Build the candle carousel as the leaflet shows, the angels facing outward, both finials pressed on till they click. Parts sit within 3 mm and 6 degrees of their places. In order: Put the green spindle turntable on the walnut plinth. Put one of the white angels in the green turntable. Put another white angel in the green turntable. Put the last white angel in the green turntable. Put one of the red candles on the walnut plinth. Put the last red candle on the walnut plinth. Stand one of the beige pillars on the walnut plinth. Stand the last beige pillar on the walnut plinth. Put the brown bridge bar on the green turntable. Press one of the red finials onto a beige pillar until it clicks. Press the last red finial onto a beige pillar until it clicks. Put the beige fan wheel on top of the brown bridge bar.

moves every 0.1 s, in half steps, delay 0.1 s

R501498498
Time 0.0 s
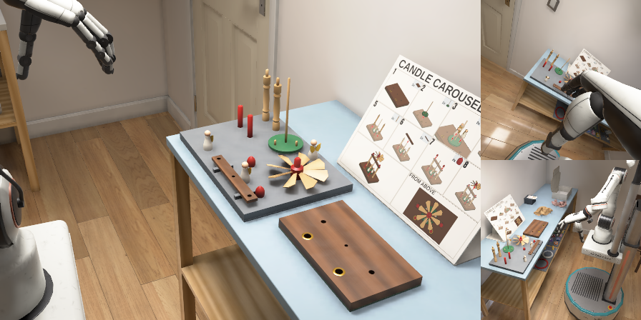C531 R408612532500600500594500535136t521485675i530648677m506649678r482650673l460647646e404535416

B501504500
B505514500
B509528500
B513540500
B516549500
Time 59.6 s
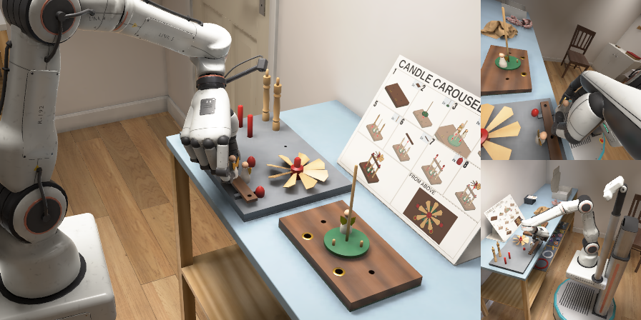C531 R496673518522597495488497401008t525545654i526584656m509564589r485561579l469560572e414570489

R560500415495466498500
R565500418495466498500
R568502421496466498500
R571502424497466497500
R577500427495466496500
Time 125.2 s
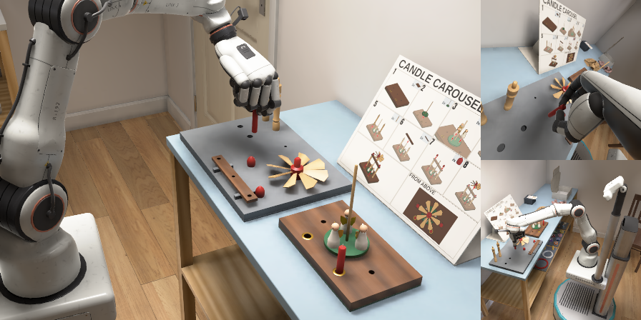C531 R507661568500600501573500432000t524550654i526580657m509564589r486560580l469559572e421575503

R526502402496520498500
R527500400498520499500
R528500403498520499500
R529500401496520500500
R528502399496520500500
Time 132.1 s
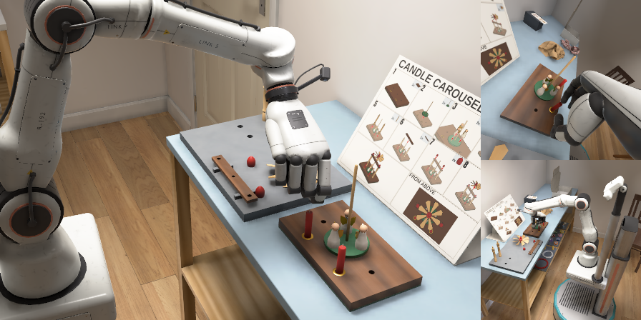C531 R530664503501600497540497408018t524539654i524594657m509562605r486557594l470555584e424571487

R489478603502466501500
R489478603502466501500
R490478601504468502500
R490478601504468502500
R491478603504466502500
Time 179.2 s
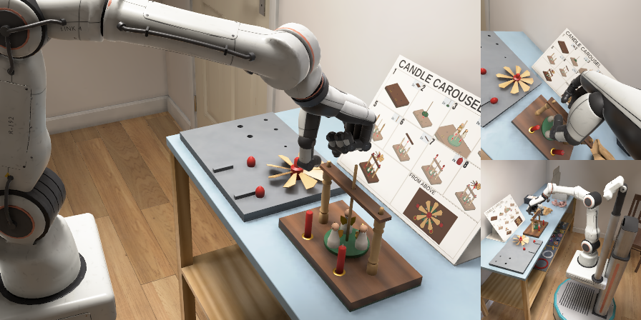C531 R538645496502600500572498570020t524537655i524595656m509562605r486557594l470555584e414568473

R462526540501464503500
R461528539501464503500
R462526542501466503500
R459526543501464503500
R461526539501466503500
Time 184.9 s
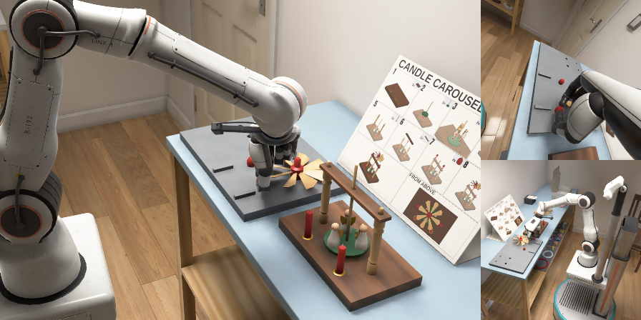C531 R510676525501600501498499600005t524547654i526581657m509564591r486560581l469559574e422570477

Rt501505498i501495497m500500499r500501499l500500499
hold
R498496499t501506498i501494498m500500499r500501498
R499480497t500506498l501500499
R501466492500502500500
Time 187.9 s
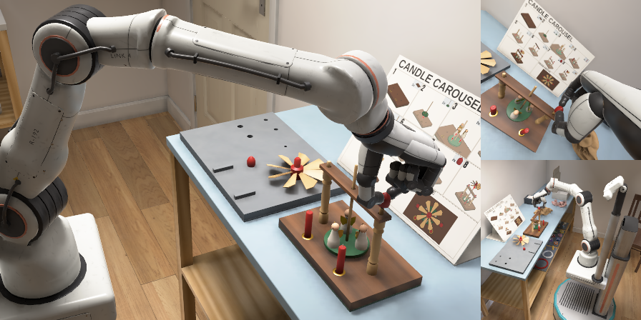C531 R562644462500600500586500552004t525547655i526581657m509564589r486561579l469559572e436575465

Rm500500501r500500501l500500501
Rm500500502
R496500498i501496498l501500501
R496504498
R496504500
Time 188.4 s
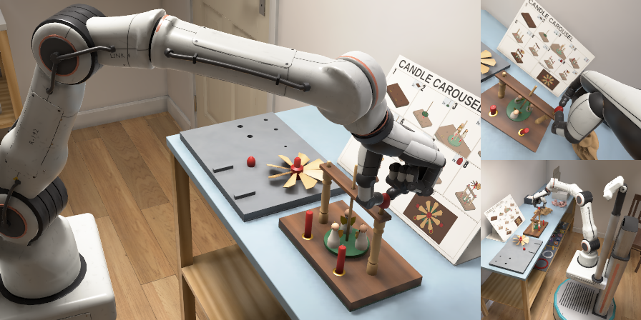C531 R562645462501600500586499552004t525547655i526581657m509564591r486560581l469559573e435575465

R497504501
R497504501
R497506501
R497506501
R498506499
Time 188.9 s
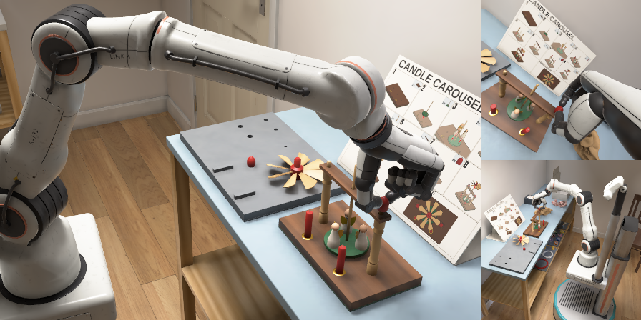C531 R562647462501600500586499552004t525547655i526581657m509564591r486560581l469559573e435575465

R498504499
hold
hold
R497502501t501506498i501495497m500500501r500500501l501499501
R497508501t501509497i501492496
R498512499t501511496i502490495r499500500
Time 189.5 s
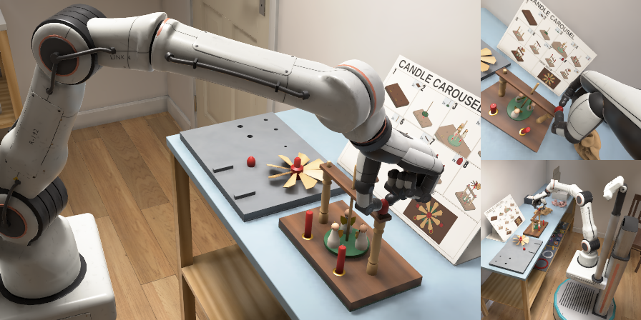C531 R562648462501600500586499552004t525547655i526581657m509564591r486560581l469559574e436575465

R498514499m500500499r499501499l500501499
R498520499t501513494i502487493m500500498r500501498
R497524501t501516493i502485492r500501498
R497526501t502518493i503484492l500500499
R497528501t502520491i504482490
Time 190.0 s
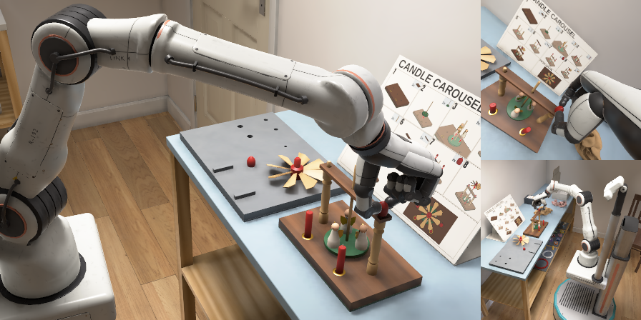C531 R562649462502600500586499552005t525546654i526581656m509564590r486561580l469559573e436575465

R498530499t502523490i504480489
Ri504479489
hold
hold
R497520501
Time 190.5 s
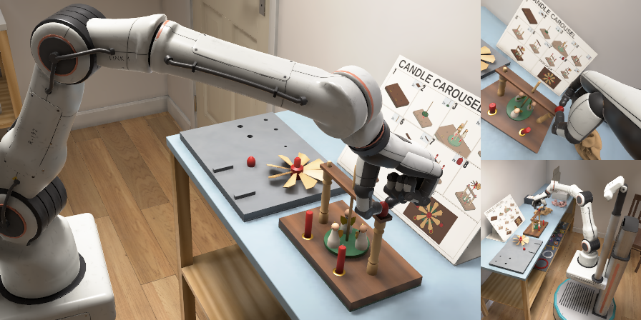C531 R562650462502600500586498552005t524546654i526581656m509564590r486561580l468559572e436575465

R497510501
R498504499
R498498499
R498492499
R498490499
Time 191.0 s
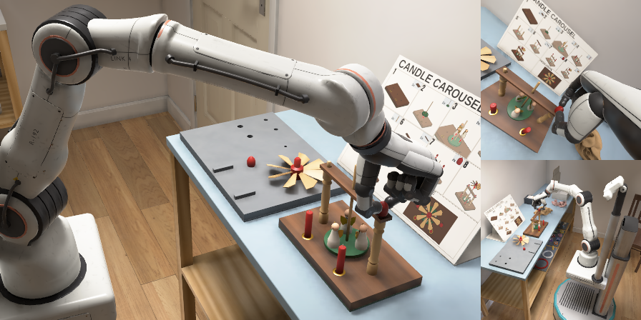C531 R562649462501600500586499552004t524547655i526581657m509564590r486561580l468559572e436575465

R498490499t502519490i504482489m500501499r500501499
Rt502515493i503486492m500501497r500501498l500501498
Rt501511495i502490494
Rm500500499l501500500
Rm500500501r499500500
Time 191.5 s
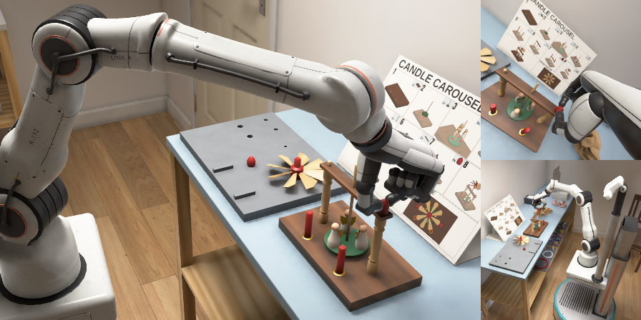C531 R562648462501600500586499552005t524547655i526581657m509565587r486562578l468560571e436575465

hold
R497502501
R497508501
R497510501
hold
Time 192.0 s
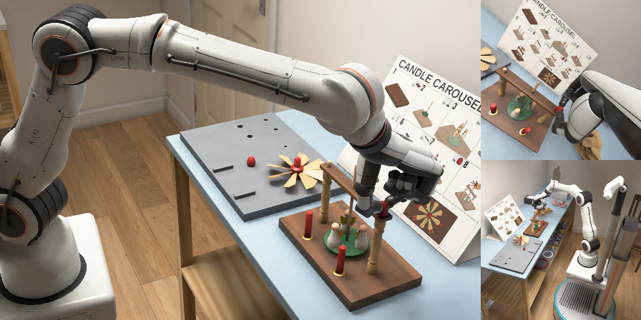C531 R562649462501600500586499552005t524547655i526581657m509565588r485562578l468560571e436575465

Rt501512495i502488494m500499501r500500501
R498502499t502514494i503486493
Rt502516493i503485492
Rt501508497i502492496
Rt499500500i499500500m500501499r500500499l500500499
Rt500499500i500501500l500500499
Rt500498500i500502500l500501500
Rt500497500i499503500l500500501
Rt500496500i499504500
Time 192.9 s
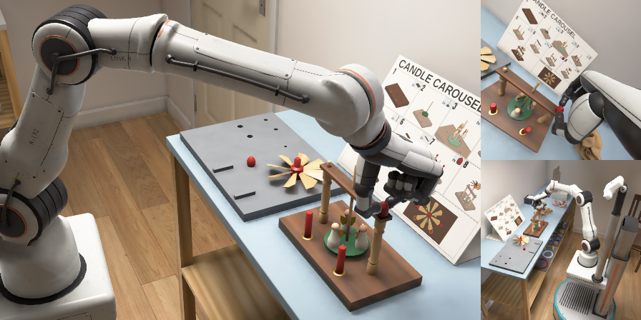C531 R562650462501600500586499552008t524545655i526584657m509565588r486561578l468560571e436575465

Rt500492500i499511499m500498507r500500504l501499502
Rt500495500i499508500m500499508r500498505l501498504
Rt500499500m499499508r500497510l501498506
Rt500502500m499500509r500498505l502497508
Rm500499508r500496506
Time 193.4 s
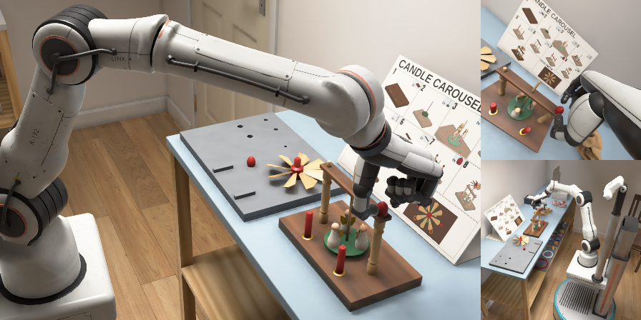C531 R562650462501600500586499552017t524540655i524593657m509563599r486558588l469557579e436575465

Rm500500503r500498505l500501504
Rm500500503l500500503
hold
Rt500499500r500501502
R497488501i500501500m500500501
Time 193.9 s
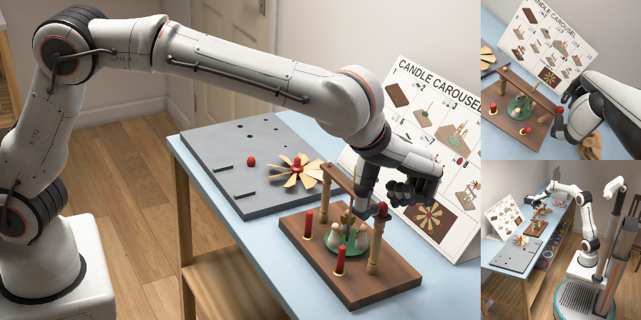C531 R562650462501600500586499552016t524540655i524593657m509562605r486556593l469556584e436575465

R497470501l501500501
R497448503i500500499
R494432508
R480436530500498500500
R462458560500494500500
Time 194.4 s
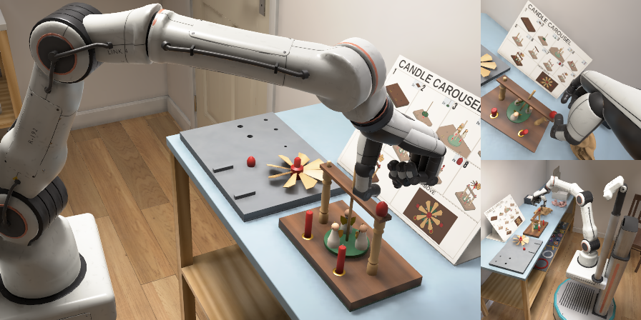C531 R560637465501600500585499552017t524539655i524594656m509562605r486557594l470556585e433574466

R450488578499492502500
R447512584499490502500
R449528585500488500500
R449534585502488501500
R448534582502488501500
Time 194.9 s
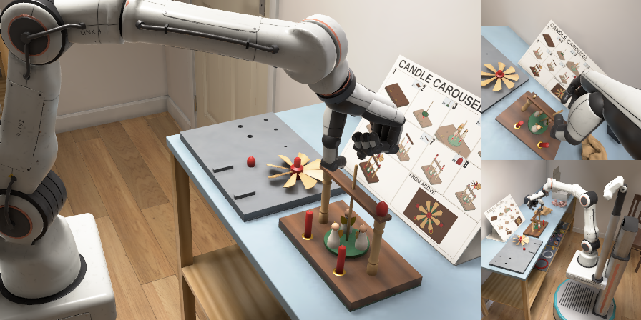C531 R547640488501600499580500560017t524539655i524594656m509562605r486557594l470556585e420569472

R447534584502488501500
R447534584502488501500
R447536584502488501500
R449534580502488501500
R450534583502488501500
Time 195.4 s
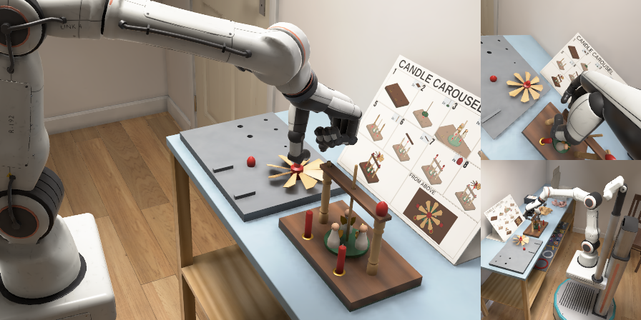C531 R533650510501600499573500569017t524539655i524594656m509562605r486557594l470556585e411568475

R449534585502488501500
R448534582502488501500
R448534582502488501500
R450536583502488501500
R450536583503488499500
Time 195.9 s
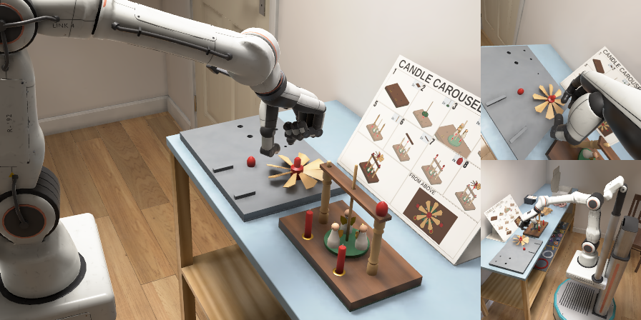C531 R519660534500600499564501576017t524539655i524594656m509562605r486557594l470556585e407567476

R450534583503488499500
R452532577502490501500
R456536570502490501500
R465540554504492500500
R478542534504496500500
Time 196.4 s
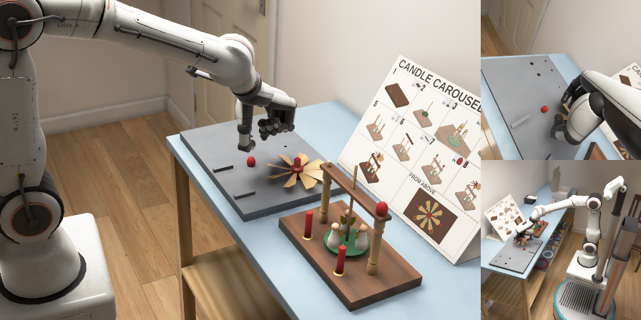C531 R507671554501600499557500582017t524539655i524594656m509562605r486557594l470556585e408567478

R488540517
R496532505502500501500
R499520497
hold
hold
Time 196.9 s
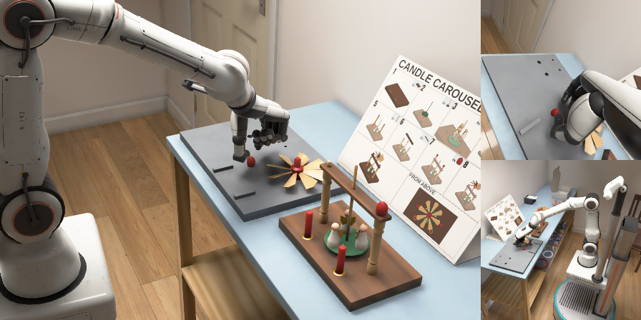C531 R505678556500600500556500583017t524539655i524594656m509562605r486557594l470556585e410568480

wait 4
R501498498
hold
hold
hold
R499506497
R497512497
R496518498
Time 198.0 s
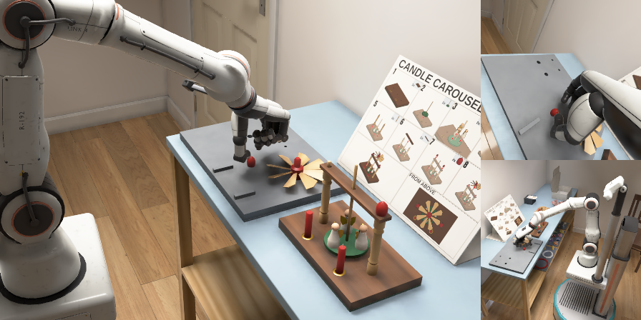C531 R505679556500600500556500583017t524539655i524594656m509562605r486557594l470556585e411568480

R498518499
R499518497
R499514497
R499508497
R500504500
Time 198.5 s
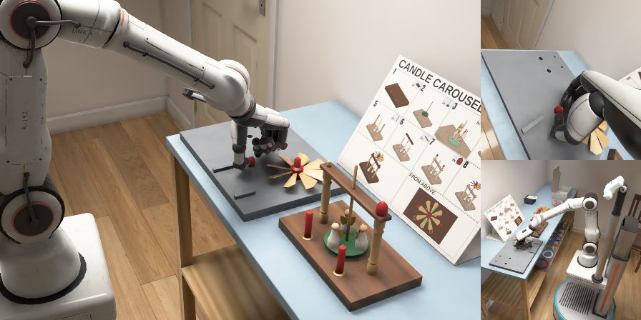C531 R505684556500600500556500583017t524539655i524594656m509562605r486557594l470556585e413568482

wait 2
R499498497
hold
Rt500503500i500498500
Rt500505500i500495500
hold
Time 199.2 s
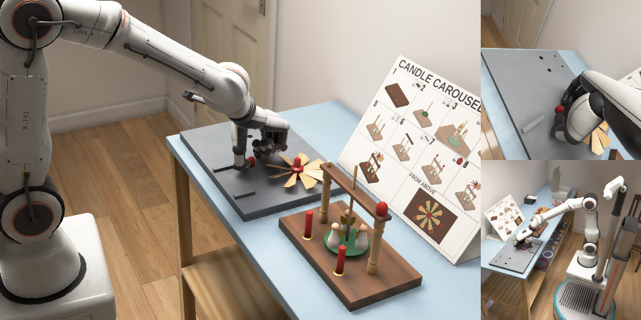C531 R505684556500600500556500583014t524542655i524592656m509562605r486557594l470556585e413568482

Rt500503500i500495500
Ri500495500
Rt500502500i500495500
Rt500503500i501495500
Rt500503500i501495500
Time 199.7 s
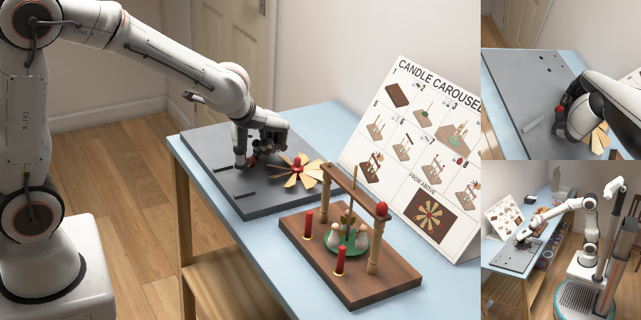C531 R505684556500600500556500583006t524546655i525585657m509562605r486557594l470556585e413568482

Rt500504500i500498500
Rt500501498i500498498r500500499l500500499
Rt501504497i501495497m500500496r500500496l500500496
Rt501507496i501492496l501500496
Rm500500495r500500496l501501496
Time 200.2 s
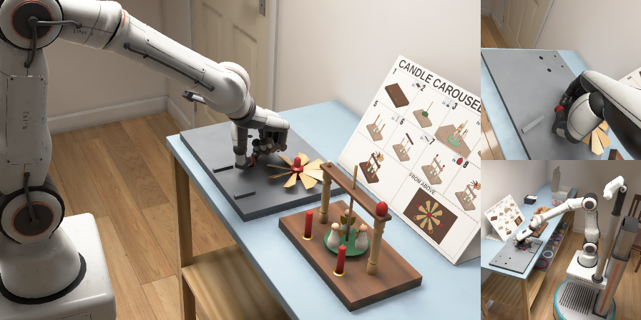C531 R505684556500600500556500583003t524548654i526582656m509562602r486557591l470556581e413568482

Rt501508497i501493497m500500495r500500496l501501496
Rt501505499i501495499r500500496
Rt500503499i500497499m500500496r500501496l500501497
Rm500500496r500501496l500501497
R498498499t501504498i501496498m500500496r500501496l500501497
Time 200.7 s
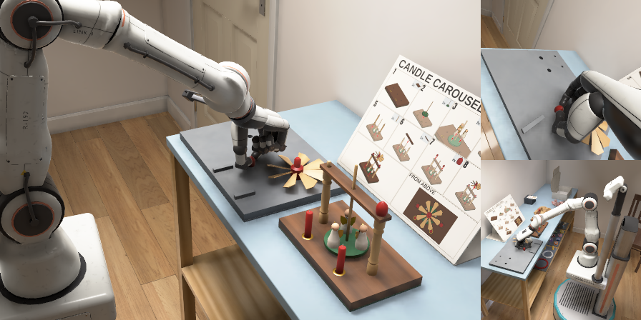C531 R505684556500600500556500583003t524548654i526582656m509562595r486558585l470558576e413568482

R498490499t501505498i501495498m500500496r500501497l500501497
R499478497t501506498m500501496r499501497
R501460498t500503499i500498499r499502498l500501498
R501452498m500501499l501500500
R498466499r500502500
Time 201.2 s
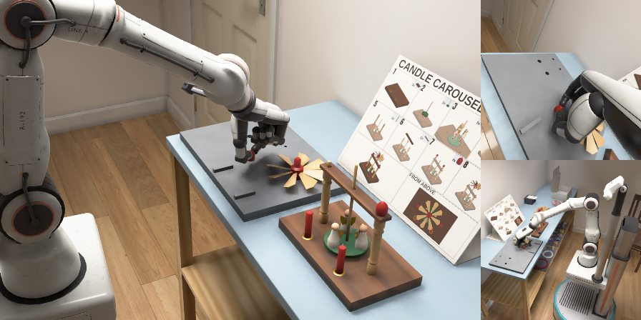C531 R505677556500600500556500583004t524548654i526582656m509563590r486559580l469559573e410568480

Rt501503499m500500501
Rt501504499i501496499
R501500498
Rm500500501
hold
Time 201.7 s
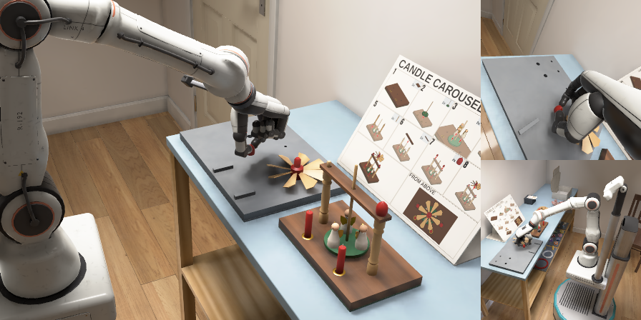C531 R505676556500600500556500583004t525548655i526582657m509563591r486560581l469559573e409568480

R499490497
R502472496
R509458484
R523454462500504500500
R540456441500508500500
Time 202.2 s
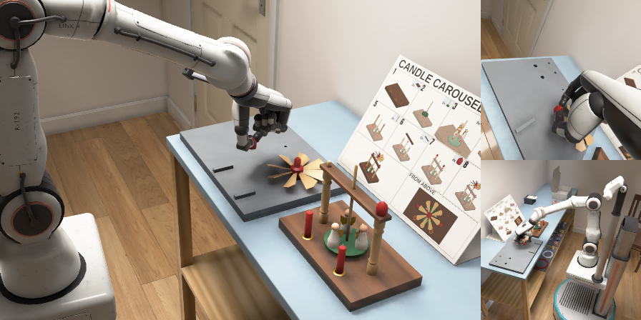C531 R508668552501600500557500582004t525548655i526582657m509563591r486560581l469559573e407567478

R550456428500510500500t500505498m500500499
R554456419500510500500t501506498i501495498r500501499
R555458415500512500500t501507497i501494497m500501498l500500499
R557458416497512501500
R555458417497512501500t501508496i501493496r499500499
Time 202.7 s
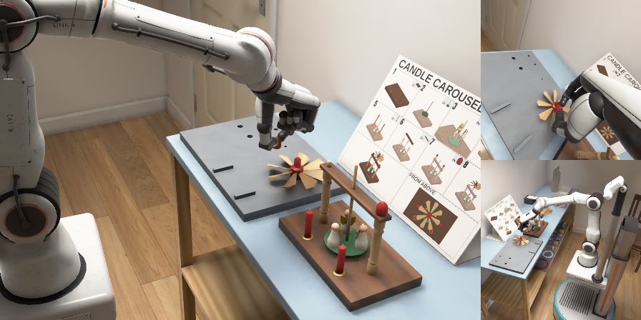C531 R522656531501600501565499576004t525548655i526582657m509564589r486561580l469559573e408567476

R555458417498512499500t501509496i501492496
R555458415498510499500l500501500
R554460419497510501500
R551462424497510501500
R544468436498510499500
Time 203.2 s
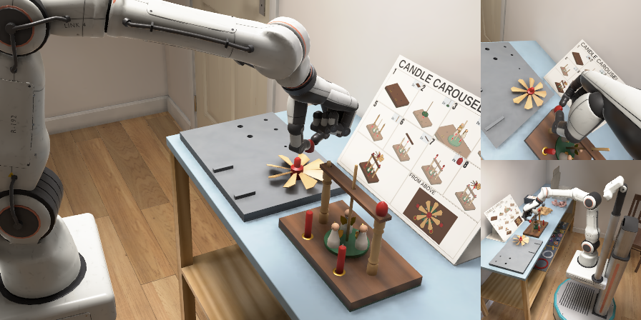C531 R537645509500600501572499569004t525548655i526582657m509564589r485561580l468560572e415568475

R534474447498508499500
R524488460498506499500t501507497i501494497
R514506478t501508497i501493497
R506512492t501509496
Rt501506497i501495498r500501499
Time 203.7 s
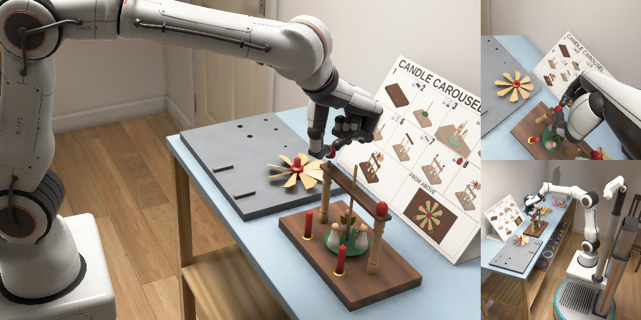C531 R544644500500600500575500566004t525548655i526582657m509564589r485561580l468560572e419569474

Rt501504498i501497498
Rm500499501r500500501l501499501
Rr500499501
Rm500499502
hold
R497500501
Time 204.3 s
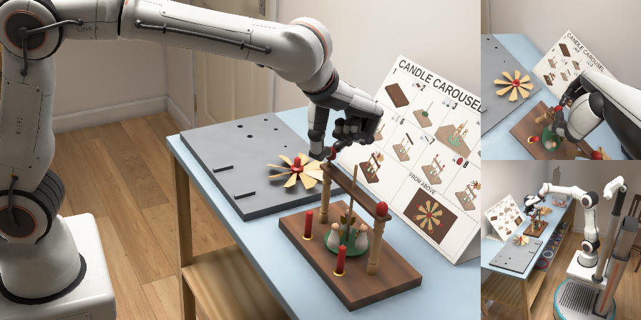C531 R544644500500600500576500566003t525548655i526582656m509563591r486561581l469559573e419569474

hold
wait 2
R496500498
R495502498
R496504498
R498506499
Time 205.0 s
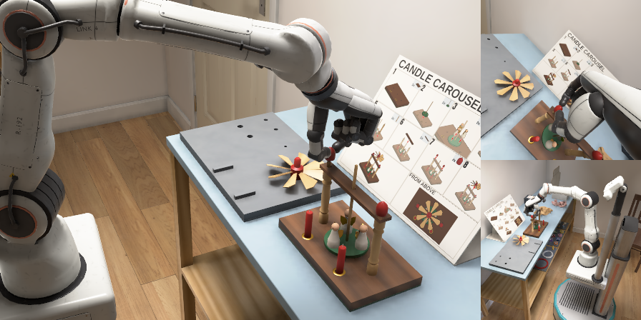C531 R543645500501600500575500566003t525548655i526582656m509563591r486561581l469559573e419569474

R498506499
R498506499
R498506499
R498506499
R498504499
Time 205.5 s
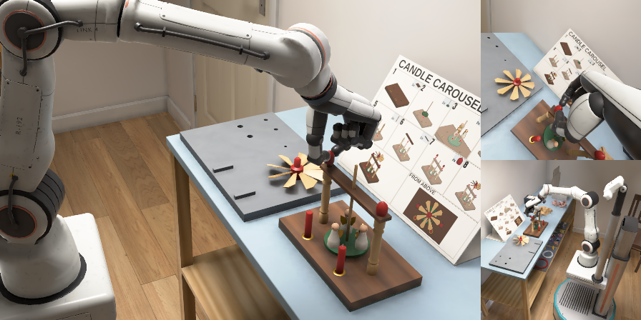C531 R543647500500600500575500566003t525548655i526582656m509563591r486561581l469559573e419569474

hold
hold
hold
R498502499t501507497i501494498m500500501r500500501l501500501
R498508499t501510495i501491496
R498514499m500501499r500500499l501500500
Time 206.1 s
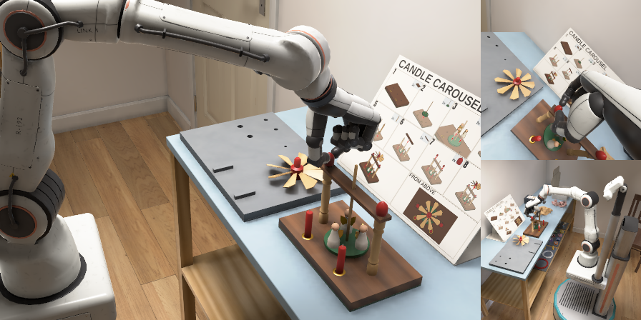C531 R543648500500600500576500566003t525548655i526582657m509563592r486561581l469559574e419569474

R498514499t501511495i502490496m500501498
R498518499t501514495i502488495r500501498l500501499
R498524499t502516493i503486493m500500499
R498528499t502518492i503484492m500500499
R498530499t502520491i504481490
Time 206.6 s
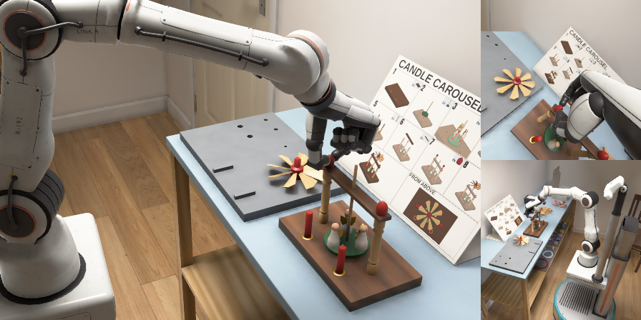C531 R543649500501600500576499565004t525548654i526582656m509564590r486561580l469560573e419569474

R496530498t502522491i503479489
Rt502523490i500479488
Rt502523490i496480489
R498526499i501478488
hold
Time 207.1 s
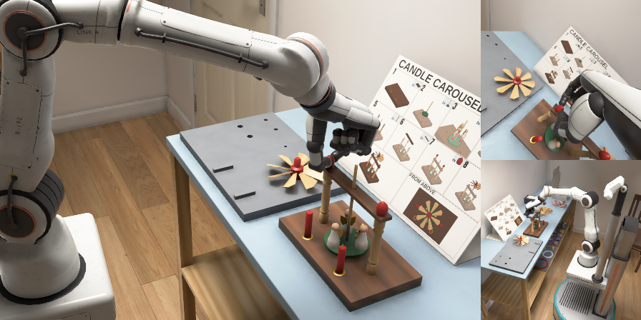C531 R543650500501600501576499565003t521548653i526582656m509564589r486561580l469560573e419569474

R498518499
R496510498
R498502499
R498496499
R498490499
